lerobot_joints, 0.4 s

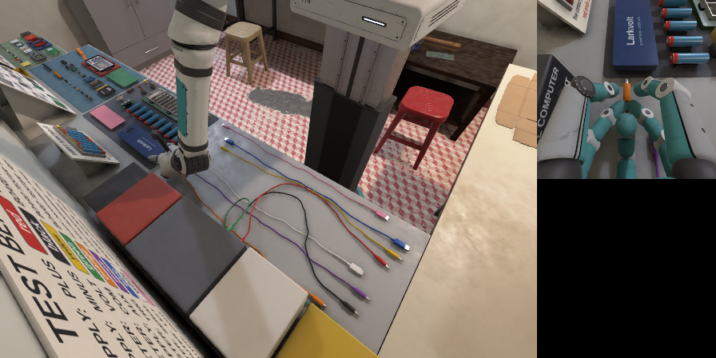R joints 5 86 76 93 -49 121, 596 -240 37, 9 -76 -64, -64 45 -62, 23, tips 0 -29 146, 28 -9 147, 6 5 146, 12 -17 93, -5 -4 145. Torso joints 940. Base. Camera 717 393 669, -40 -44 -80, -72 70 -3
{"j1.pos": 5.4, "j2.pos": 85.9, "j3.pos": 76.5, "j4.pos": 93.2, "j5.pos": -48.7, "j6.pos": 121.1, "grip.pos": 14, "thumb_x.pos": 0.0, "thumb_y.pos": -28.7, "thumb_z.pos": 146.3, "index_x.pos": 27.8, "index_y.pos": -8.9, "index_z.pos": 147.0, "middle_x.pos": 6.0, "middle_y.pos": 4.9, "middle_z.pos": 145.6, "ring_x.pos": 12.4, "ring_y.pos": -17.3, "ring_z.pos": 93.0, "little_x.pos": -5.3, "little_y.pos": -3.6, "little_z.pos": 145.2, "t1.pos": 940.0, "forward.pos": 0.0, "left.pos": 0.0, "turn_left.pos": 0.0}

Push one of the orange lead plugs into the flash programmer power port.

{"j1.pos": 5.4, "j2.pos": 88.8, "j3.pos": 73.4, "j4.pos": 93.4, "j5.pos": -48.8, "j6.pos": 120.8, "grip.pos": 12, "thumb_x.pos": 0.0, "thumb_y.pos": -28.8, "thumb_z.pos": 146.3, "index_x.pos": 28.1, "index_y.pos": -9.0, "index_z.pos": 147.4, "middle_x.pos": 1.2, "middle_y.pos": 1.7, "middle_z.pos": 142.4, "ring_x.pos": 12.3, "ring_y.pos": -17.3, "ring_z.pos": 93.2, "little_x.pos": 0.3, "little_y.pos": -0.2, "little_z.pos": 141.3, "t1.pos": 940.0, "forward.pos": 0.1, "left.pos": 0.0, "turn_left.pos": 0.0}
